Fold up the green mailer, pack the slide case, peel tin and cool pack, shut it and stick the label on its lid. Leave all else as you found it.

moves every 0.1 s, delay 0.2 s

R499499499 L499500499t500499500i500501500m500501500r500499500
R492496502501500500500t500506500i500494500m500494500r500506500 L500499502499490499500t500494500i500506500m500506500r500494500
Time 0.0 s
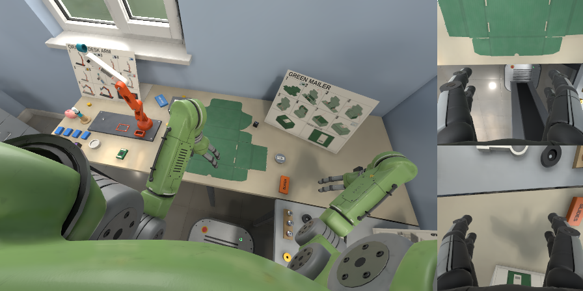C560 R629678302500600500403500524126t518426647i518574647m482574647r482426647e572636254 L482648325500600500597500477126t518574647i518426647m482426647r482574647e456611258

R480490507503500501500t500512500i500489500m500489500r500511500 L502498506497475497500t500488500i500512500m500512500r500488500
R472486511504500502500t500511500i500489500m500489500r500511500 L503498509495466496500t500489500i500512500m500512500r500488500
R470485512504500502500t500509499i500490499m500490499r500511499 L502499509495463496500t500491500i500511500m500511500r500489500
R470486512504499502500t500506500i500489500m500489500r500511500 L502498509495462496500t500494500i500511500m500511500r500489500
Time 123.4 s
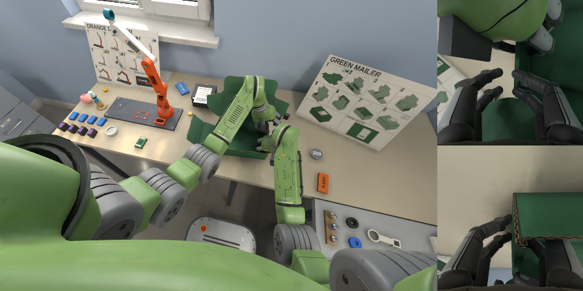C560 R559674352504593537401500512005t518498644i518519643m482518645r482498644e554632254 L560657367546589498412546513014t519510642i518480647m482480647r482512643e489620308

Lt500534508r500524507
R501502502500500500500 Lt500534507r500524506
Lt500535507r500525506
R500502502 Lt500535506r500525505
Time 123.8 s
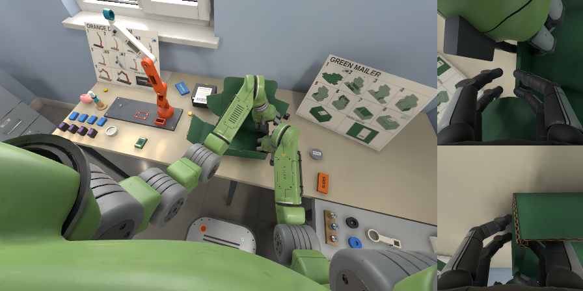C560 R559674352504593537401500512005t518498644i518519643m482519645r482498644e554632254 L561656367546589498412546513017t519513643i518480647m482480647r482515645e489620308

Lt500535506r500526505
Lt500535506r500526505
Lt500535506r500527505
Lt500535505
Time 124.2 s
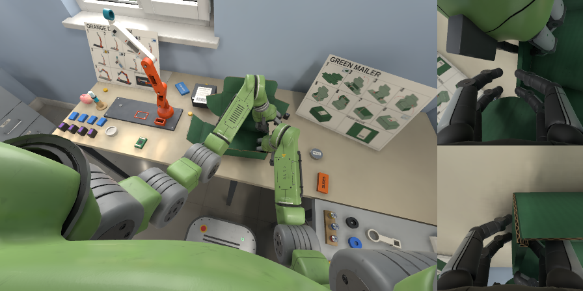C560 R559674352504593537401500512005t519498644i518520643m482519645r482498644e554632254 L561656367546589498412546513019t519515644i518480647m482480647r482517646e489620308

Lt500536505r500527504
Lr500528504
Rt500502499i500497499m500497499r500503499 L497517499t500542503i500494500m500494500r500534502
Rt500499500i500500501m500500501r500499500 L499504499t499549501i500489500m500489500r500541500
Ri500501500m500501500 L491491500t499553498i500484500m500484500r500548497
R500501501t500498500i500501500m500501500r500498500 L480478501t500525497i500482500m500482500r500528496
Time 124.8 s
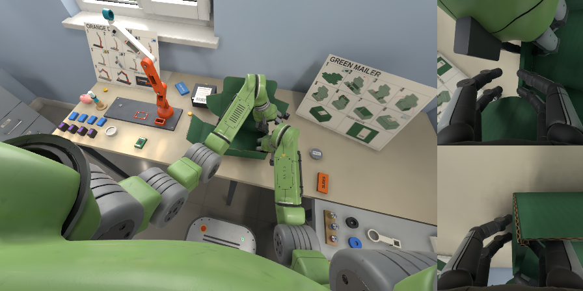C560 R559674352504593537401500512006t519498644i518520643m482520645r482498644e553632254 L561655367546589498412546513029t519522645i518477647m482477647r482524647e489620308

Rt500498500i500502500m500502500r500498500 L467471500502500501500t500494500i500481500m500481500r500501499
Rt500496500i500503500m500503500r500496500 L454482496502500503500t501489502i500481500m500481500r500494501
Rt500489501i500508501m500506500r500489501 L448491495502500504500i500485500m500485500
Rt500487502i500507502m500505501r500488502 L446495497501500504500
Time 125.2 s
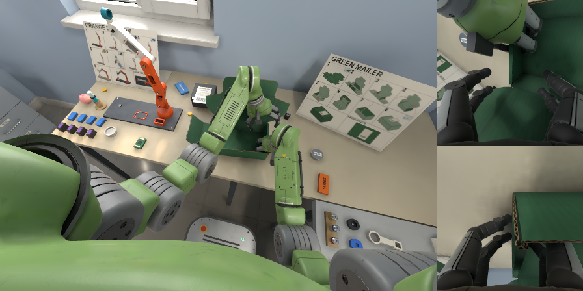C560 R559674350504593536401500512010t519496645i518522644m482522645r482495645e553631251 L551648365544590499411544513087t518560646i518457647m482456647r482559645e486619306

R499492500499500500500m500503501r500489502 L446496499501500505500
R499479498t500494501i500501502m500499501 L447496499501500505500
R498467498i500498501m500497500 L447496498501501504500
R498461498i500497501m500496500 L446496498e480504495
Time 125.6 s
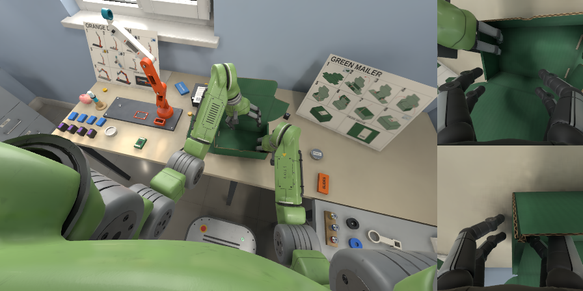C560 R559671350504593536401500512030t519483646i518529645m482527646r482484646e554631252 L528646365539592501409538514095t519556646i518445647m482445647r482556646e476623302

R490464505497500500500i500496500m500496500r500499500e500495508 L445496500500500502500e479499495
R477475516493500501500i500496500m500495500 L445497503499500501500
R466484525490501501500i500495500 L445498504499500500500
R460492527490501501500i500495500 L445499504499500499500
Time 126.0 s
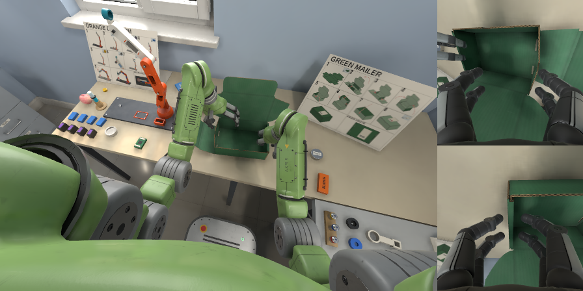C560 R556657352504594534401500512029t519481647i518526646m482522646r482481647e553628257 L505645365537593502408536514095t519556646i518445647m482445647r482556646e467624299

R466505521492501501500i500495500 L446500504499500499500
R478522512 L448502503499500499500
R488535504498500501500e497506503 L461514501499500499500
R494540500 L479530500
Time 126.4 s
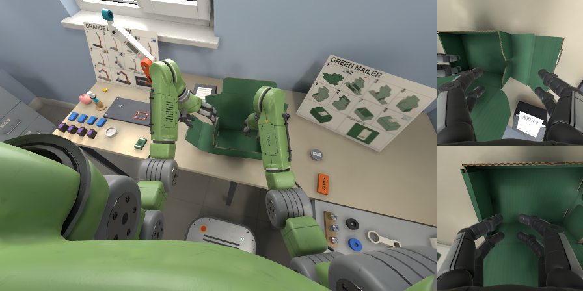C560 R542657361503598521401500513024t519481647i518521646m482519646r482481647e549621274 L483645367539592500409538514095t519556646i518445647m482445647r482556646e459620296

R498536499 L493540500
R500529499 L498544500
R500522499 L499541499
R500516499 L499536499
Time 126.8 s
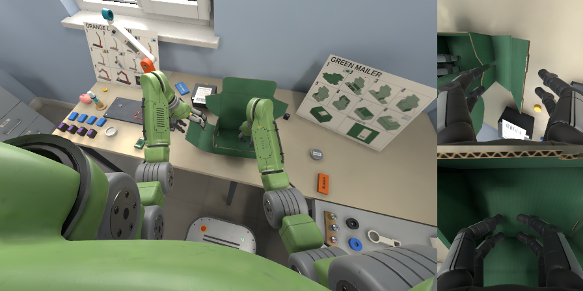C560 R539672362503598520401500513023t519481647i518519646m482519646r482481647e548624275 L474658367540592499409539514095t519556646i518445647m482445647r482556646e455624295

R501512498501500500500 L499524499
L500511499
Rt500502500i500497500m500496499r500505499
Rt500505499i500492498m500491497r500510497 L501500501
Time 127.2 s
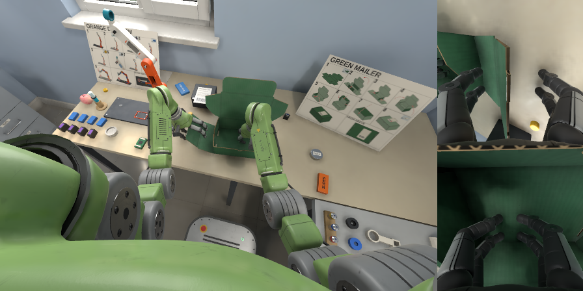C560 R539675363503598521401500513022t519481646i518519646m482519646r482481647e548625275 L474671368540592500409539514095t519556646i518445647m482445647r482556646e455631294

Rt500506499i500491498m500490497r500510497
hold
Ri500497499m500498499r500501499 L501499500
Rt500497502i500508503m500509503r500490503 L501499500
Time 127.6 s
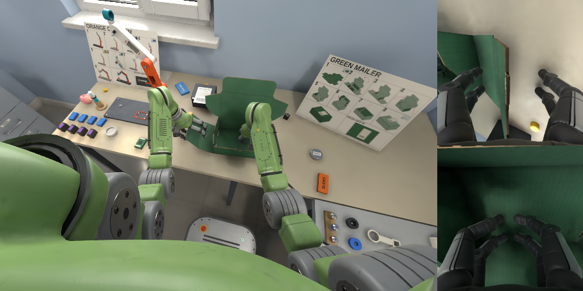C560 R539676363504598520401501513013t519483645i518512644m482511644r482490644e548625275 L474671368539592500409539514095t519556646i518445647m482445647r482556646e455631294

Rr500490503
Rt499496503
Ri500508503m500503501
Rt499497503i500509503 L501500500
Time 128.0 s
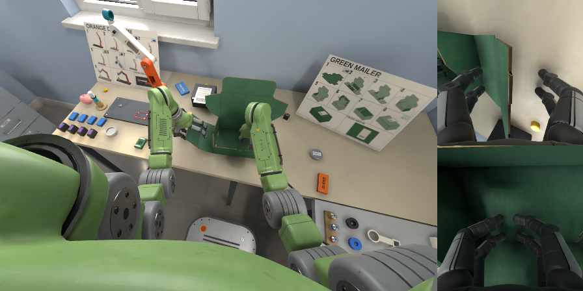C560 R539676363504598520401501513014t519482645i518513644m482517646r482483646e548625275 L474671368539592500409539514095t519556646i518445647m482445647r482556646e455631294

Rt499497503i500509503 L504500500
Ri500509503 L515501499
Rt499496503i500509503 L525501498
R500512498i500509503 L526501498
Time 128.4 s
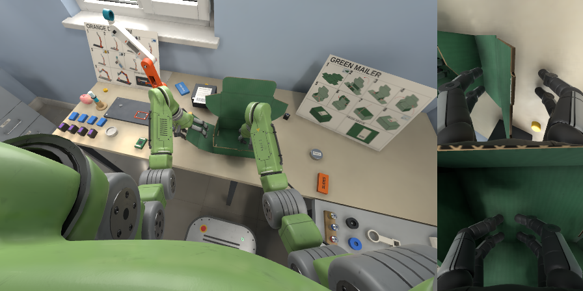C560 R539675363504598520401501513018t518482646i518516645m482519647r482481647e548625276 L475671368539592500409539514095t519556646i518445647m482445647r482556646e455631294

Ri500510503 L522500498
L518500498
L518501498
Ri500510503 L518501498
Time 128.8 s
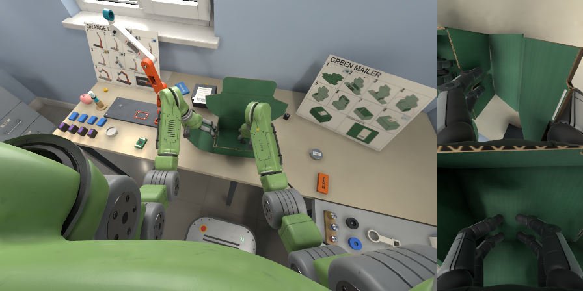C560 R539675363504598520401501513020t518481647i518517646m482519647r482481647e548625276 L485671367539592500409539514095t519556646i518445647m482445647r482556646e458632293

L518500498t499499501
L518495498501500503500
L517490499501500507500i500499499
Ri500510503 L517485499501500511500
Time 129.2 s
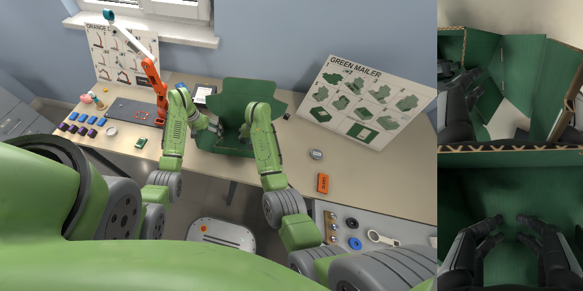C560 R539675363504598520401501513021t518481647i518518646m482519647r482481647e548625276 L492671366539592500409538514095t518556647i518445647m482445647r482556646e460633293

L518483499501499512500
L519483498501499510500t501501499
Ri500511503 L520485498501500507500
Rt500496501 L521488498501500504500
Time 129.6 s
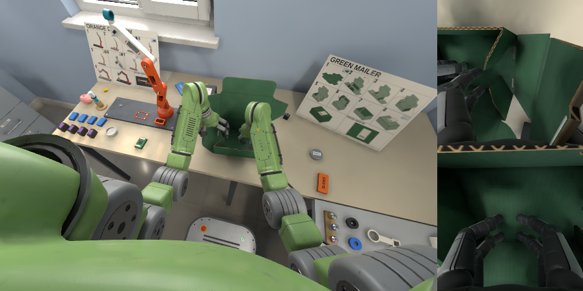C560 R539675363503598520401501513021t518481647i518518646m482519647r482481647e548625276 L499664365524597502404524513095t518555647i518444646m482445647r482556646e465630294

L516491499500500502500t500499500
L497494501500500498500i500501500
L476495504499500494500
Ri500512503 L463493505499501492500t500498501r500498501
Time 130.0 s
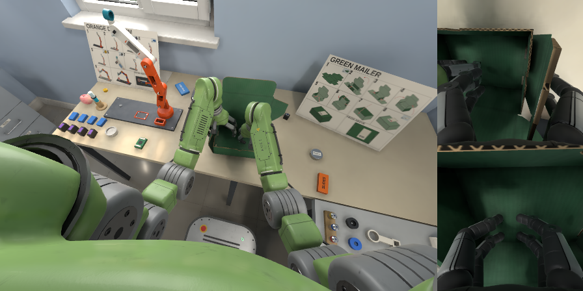C560 R538675363503598520401500513021t518481646i518518646m482519647r482481647e548625276 L506660364519598503403519514097t519557646i518444646m482445647r482557646e470627296

L459488506499501493500
L462480506499500494500r500499500
L467473505499500495500t500500499
Ri500512504 L471467504499500497500t500501500
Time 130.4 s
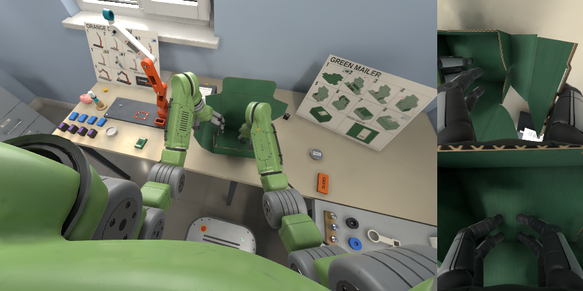C560 R539675363503598520401500513021t518481646i518518646m482519647r482481647e548625276 L491655366530595502405529514094t519555647i518445646m482445647r482555647e463627295

L471468504
Ri500513504 L465479505499500501500
Rt500496502 L463492505500500503500
L476498504
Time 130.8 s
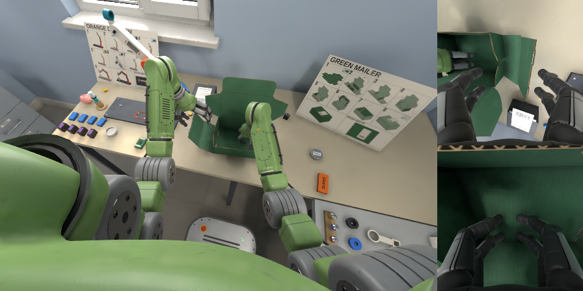C560 R539675363503598520401500513021t518481646i518518646m482519647r482481647e548625276 L478642368534594501407533514095t519556647i518445646m482445647r482555647e458616297

Le498480496
hold
hold
hold
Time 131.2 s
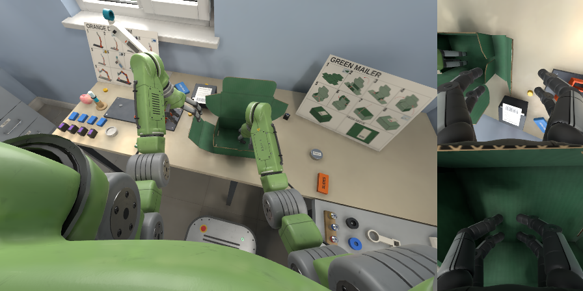C560 R539675363503598520401500513021t519481646i518518646m482519647r482481647e548625276 L469641369532595501406531514095t519556647i518445646m482445647r482555647e455611298

Rt499496503i500514505
L500501501
hold
Rt499495502i500514504
L501501501
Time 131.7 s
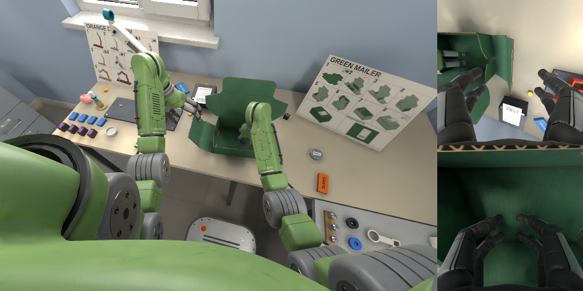C560 R539675363503598520401500513021t518481647i518518647m482519647r482481647e548625276 L469641369532595501406531514095t519556647i518445646m482445647r482555647e455611298

hold
Lt500499500i500502501r500499500
Rt499495501i500515503 L494502501t500494500i500508501m500505500r500494500
L485505501501500499500t500488499i500513500m500511499r500488500
L478507501m500511500r500488500
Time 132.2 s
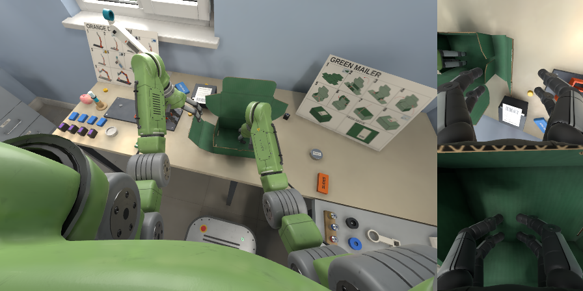C560 R539675363503598520401500513021t518481647i518518647m482519647r482481647e548625276 L469641369532595501406531514095t519556647i518445646m482445647r482555647e455611298

L476507501501500498500t500493500i500511500m500512500r500488500e491500499
Ri500516504 L476507502501500498500t500496500i500512500m500512500r500488500e490499499
L475508502501500499500t500496500i500512500m500512500r500488500
L483519501501500500500t500494500i500505500m500510500r500495500
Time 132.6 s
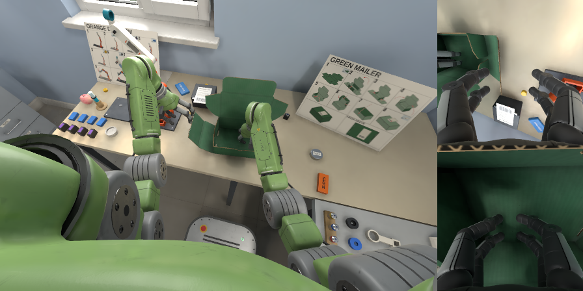C560 R539675363503598520401500513021t518481646i518518646m482519647r482481647e548625276 L461644369534594503407533514071t519544646i518458646m482456647r482543646e452612297

L495536500501500501500t500491500i500504500m500505500r500495500
L504548499500500502500t500497500i500504499m500504499r500496499
Rt500496502i500517504 L507551500501500503500t500490498i500518496m500515496r500482496
L516543499501499504500t500496500i500501500m500501500r500499500
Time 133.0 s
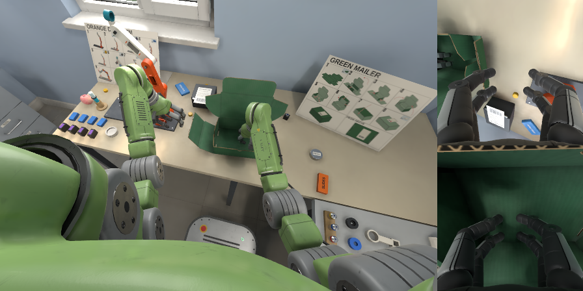C560 R539676363503598520401500513021t518481646i518518646m482519647r482481647e548625276 L454653370535594504407534515054t519538647i518467647m482468647r482533647e450617296

L529532496501499506500t500494499i500506499m500506499r500494499
L539520494501499507500t500500501i500492502m500494502r500508502
Ri500517504 L542513494501499506500
L538502495501500501500m500494501
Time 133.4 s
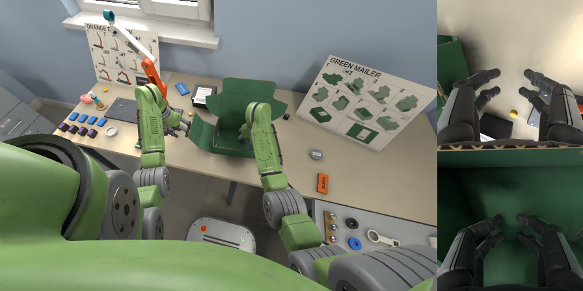C560 R539676363503598520401500513022t518481647i518519646m482519647r482481647e548625275 L461671369529596504405528515040t519530646i518475645m482474645r482525645e454627292

Rt500496501 L533491496500501495500m500496501
L529484497499501492500
L528483497499501492500
L525482497499501494500
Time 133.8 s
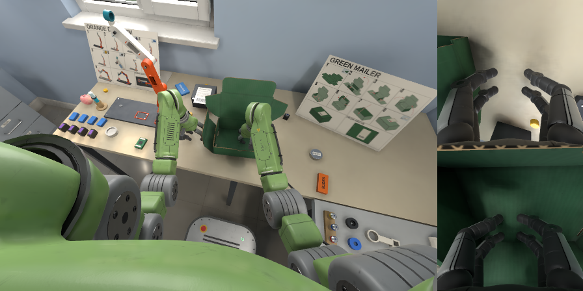C560 R539676364503598520401500513022t518481647i518519646m482519647r482481647e548625276 L477672367527596505404526515045t519531646i518470647m482470646r482530647e458630289

Rt500497502i500517505 L521480498
L519479498500500498500m500498500
L519481498500500497500m500500499
L522488497499500495500i500496501m500498500
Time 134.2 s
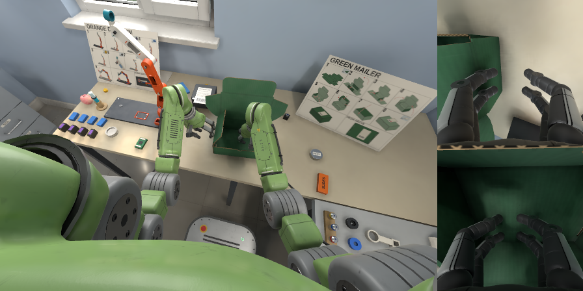C560 R539676363503598520401500513022t518481646i518519646m482519647r482481647e548625276 L487664365535594504407534515044t519531647i518471646m482469647r482530647e460628290

Rt500498501 L527496496500501494500i500492502m500495501
L527505494501501494500i500487503m500493502
L526510493503501496500i500481504m500491502
Ri500518504 L518517492505499502500i500479505m500497501
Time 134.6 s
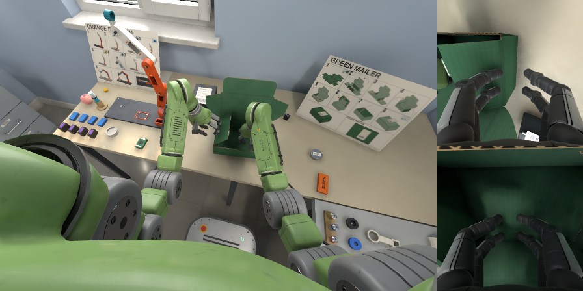C560 R539676364503598521401500513022t518480647i518518646m482519647r482481647e549625276 L496658365540592505409539516032t519531647i518483643m482475645r482530647e462628291

L509518493507498509500i500488502m500501500
Ri500518504 L503519492508497513500i500494501
L501519492509497515500t500497500i500508499m500505499r500495500
Rt501498501 L501519491509496515500t500494499i500518497m500509498r500491499
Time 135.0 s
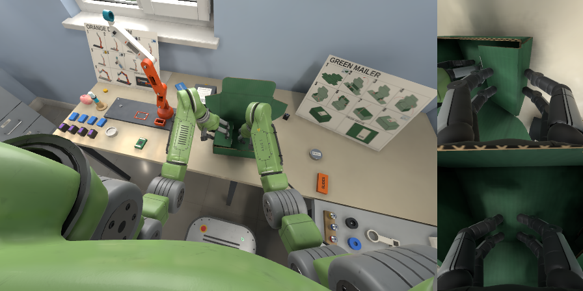C560 R538676364502598521401500513022t518481647i518519647m482519647r482481647e548625276 L503663362538592511408536518054t519531647i518461648m482468647r482531647e463631285

L501519490509496514500t500494499i500514498m500509498r500491498
L501514491507497511500t500493499r500491498
L501508495t500494499m500505499r500491498
Lt500496499i500499500m500501500r500494499
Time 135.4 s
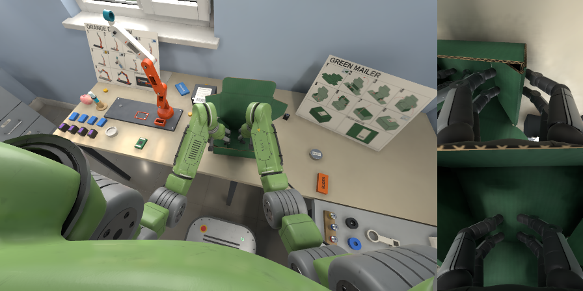C560 R539676364502598521401500513022t518481647i518519647m482519647r482481647e548625276 L503669359517595525402513516042t518529646i518471646m482476645r482528646e464634276

Rt500498501i500517504 L501504499500500500500t500499500i500496501m500497501r500497500
Li500495501m500495501r500499500
Ri500516504 Lt500501500m500495501
L501503499m500495501r500501500
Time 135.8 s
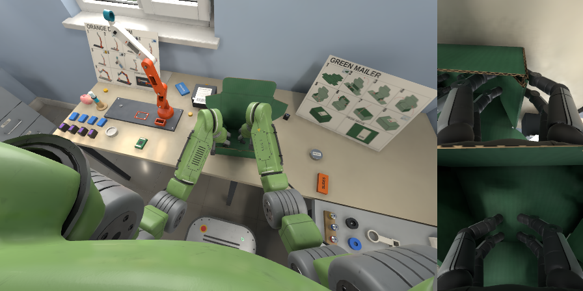C560 R539676364503598521401500513023t519481647i518520647m482519647r482481647e548625276 L503671358512595528401508515040t518527646i518471646m482478645r482527646e464635274

hold
R500500501500500500500
hold
R500502500i500513503
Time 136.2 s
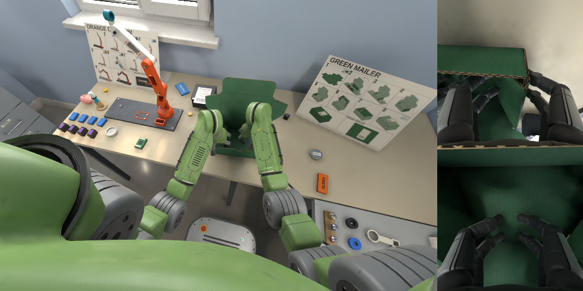C560 R539676364502598521401500513023t519481647i518520647m482519647r482481647e548625276 L503671357512595528401508515046t518529646i518467647m482472646r482529646e463635274

Rt500501499i500505501
Ri500503501
R500499499500500500500i500500501
Rt500501500i500498500
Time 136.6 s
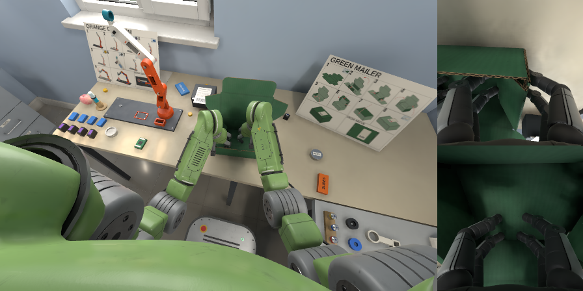C560 R539675364502598521401499513033t519480647i518529649m482519647r482481647e548625275 L503671357512595528401508515046t518529646i518467647m482472646r482529646e463635273

Ri500496499
R500500499i500491497
Ri500492497
Rt500498500i500495498m500502500r500498500 Lt500498500i500501500m500502500r500496500
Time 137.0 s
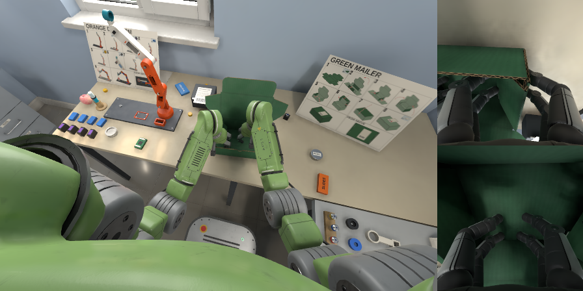C560 R538675363502598520401499513031t519481647i518528650m482519647r482481647e548625275 L503671357512595528401508515046t518529646i518467647m482472646r482529646e463635273

L499500500501500501500t500493499i500507499m500508498r500489498
L497501501502500501500t500488497i500514497m500515496r500482495
L496501501502499502500t500488496i500521494m500517494r500481494
L496500501502499502500t500489497i500521494m500517495r500483495
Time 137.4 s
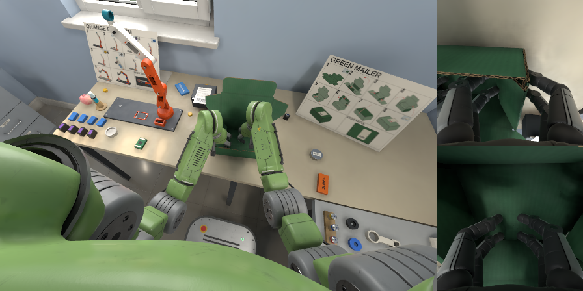C560 R538675363502598520401499513025t519480647i518521647m482520647r482480647e548625275 L502671357512595528401508515044t518528646i518467647m482474646r482527646e463635273

L497500501503499502500t500491498i500515496m500514496r500487496
R500498498 L496500500503499502500i500511498r500488497
R500488497500500499500 L496500500502499502500i500509498m500512496
R501476495 L496500501502499502500
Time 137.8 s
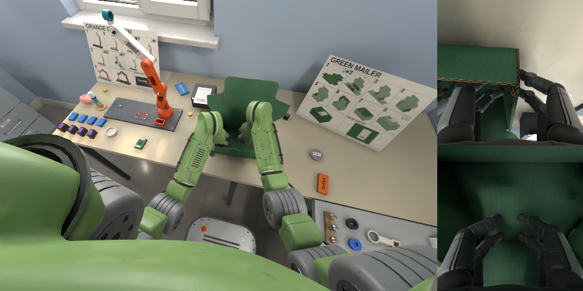C560 R538675363502598520401499513025t519479647i518521647m482521647r482479647e548625275 L501672358509595531401505514019t518517643i518481644m482484644r482516644e463635272

R500464497500500500500 L496500501502499502500i500510496m500512495r500489496
R500458499499500502500 L496500501503500502500
R498460502497500509500 L498500500502500501500i500510497
R494467504495499515500
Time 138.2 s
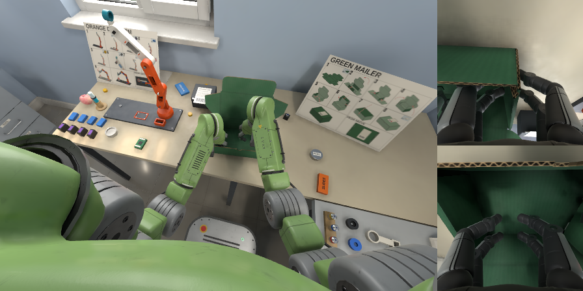C560 R539666362502598521401500513025t519479647i518521647m482521647r482479647e548623275 L499672358506594534401501513018t518516644i518481645m482484644r482515644e462636271

R483476508495498517500
R471484511495498516500
R462492512496498513500 L500501499
R458496512498499509500 L500503499i500509497
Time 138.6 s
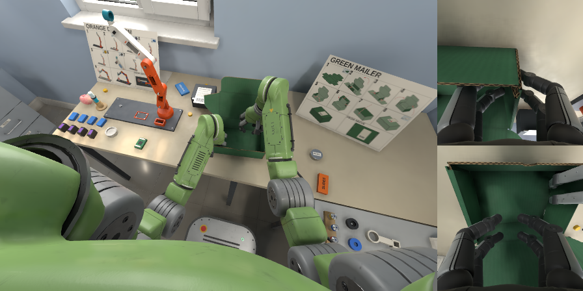C560 R534652364485598516402483512025t519479647i518521647m482521647r482479647e550616282 L498672359505593535401500513018t518516644i518482644m482485644r482515644e462636271

R456498511499499507500 L501504499
R455498511499499507500 L501505499
R455498512499499508500 L502507499
R459499511498500507500 L502508499m500511496
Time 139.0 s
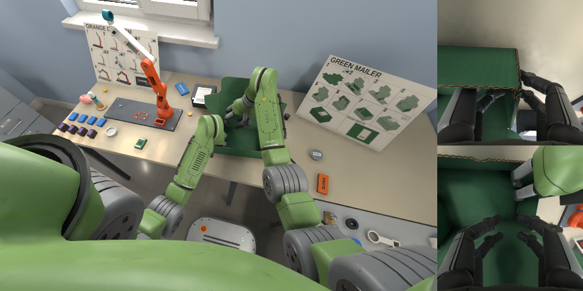C560 R517649369471595510405470511025t519479647i518521647m482521647r482479647e546613290 L499673359505593536401500513017t518515644i518483644m482485644r482515644e462636270

R475500507499500505500 Li500507498r500489496
R491500502 L501507498
Li500505499m500509497
hold
